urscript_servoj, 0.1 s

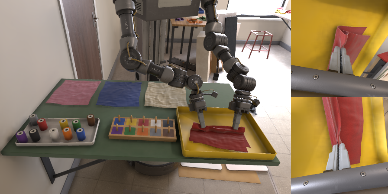R joints 30 14 -63 76 -4 -63 3, 577 -99 40, 56 -3 -83, 74 -44 51, 2. L joints 33 -13 2 42 -15 -51 -107, 658 31 40, 36 -38 -85, 74 -44 51, 2. Torso joints 945. Base. Camera 1063 -677 664, -73 40 -55, 47 88 1
servoj([0.5179, 0.2393, -1.0990, 1.3222, -0.0619, -1.1002, 0.0535]) # right
rq_move(249) # right
servoj([0.5822, -0.2212, 0.0370, 0.7283, -0.2651, -0.8872, -1.8622]) # left
rq_move(251) # left
set_torso([0.945])
set_base([0.000, 0.000, 0.0000])

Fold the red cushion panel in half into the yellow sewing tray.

servoj([0.5130, 0.2327, -1.1137, 1.3038, -0.0471, -1.0866, 0.0555]) # right
rq_move(254) # right
servoj([0.5773, -0.2162, 0.0360, 0.7145, -0.2652, -0.8761, -1.8632]) # left
rq_move(255) # left
set_base([0.000, 0.000, 0.0001])
